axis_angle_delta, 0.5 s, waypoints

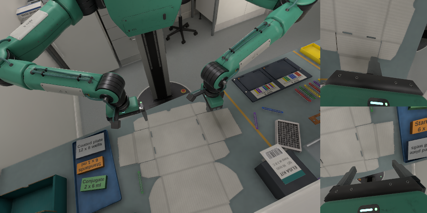R 531 -184 125, 0 1 -100, 0 -100 -1, 110. L 530 150 57, 0 1 -100, -100 0 0, 0. Base. Camera 898 -64 689, -58 1 -81, 22 96 -14

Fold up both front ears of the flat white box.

right position: 0.0 0.0 -3.2; gripper: 6.4
left position: 0.0 0.0 0.0
base: 0.0 0.0 0.0
